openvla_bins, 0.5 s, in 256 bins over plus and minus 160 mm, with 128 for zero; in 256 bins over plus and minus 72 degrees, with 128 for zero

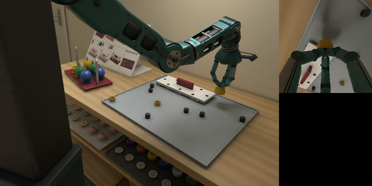R 344 -42 875, -3 88 48, -69 33 -65, 6, tips 0 -11 152, 9 5 152, -10 6 152. Base. Camera 468, 3 -88 -47

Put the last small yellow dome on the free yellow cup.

39 97 151 128 103 114 0 128 129 128 127 128 127 129 128 128 128 128 128
